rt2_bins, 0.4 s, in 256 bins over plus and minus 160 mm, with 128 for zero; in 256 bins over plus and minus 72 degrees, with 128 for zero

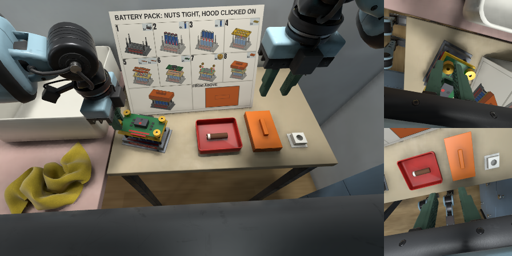R 447 -193 1021, 1 1 -100, 0 -100 -1, 35. L 461 180 905, 1 0 -100, 100 1 1, 18. Base. Head -3 58. Camera 182 -3 1298, 53 -3 -84, -5 -100 0

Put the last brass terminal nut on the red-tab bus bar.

0 128 128 128 128 128 128 173 128 128 124 128 128 128 227 128 128 128 128 128
